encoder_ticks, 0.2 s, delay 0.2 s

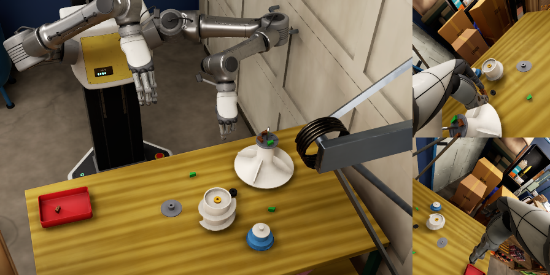R joints 118 39 -58 67 -100 102 -127, 614 11 528, 0 0 -100, 100 0 0, 104, tips 9 -10 133, 25 112 135, 7 113 135, -11 113 131. L joints 61 81 -50 136 66 -73 60, 571 269 223, -1 1 -100, -98 21 1, 8, tips 16 -33 134, 17 -66 136, 7 -49 67, -11 -46 60. Torso joints 630. Base. Camera 1824 -238 1544, -67 24 -70, 33 95 1
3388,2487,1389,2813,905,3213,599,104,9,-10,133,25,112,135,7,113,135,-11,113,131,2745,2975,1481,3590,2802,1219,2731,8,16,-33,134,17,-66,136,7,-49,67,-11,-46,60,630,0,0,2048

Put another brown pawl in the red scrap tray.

3388,2487,1389,2814,905,3213,600,104,9,-10,133,25,112,135,7,113,135,-11,113,131,2788,2807,1428,3609,2717,1138,2805,0,17,-45,131,18,-55,133,7,-49,67,-11,-46,60,630,0,0,2048
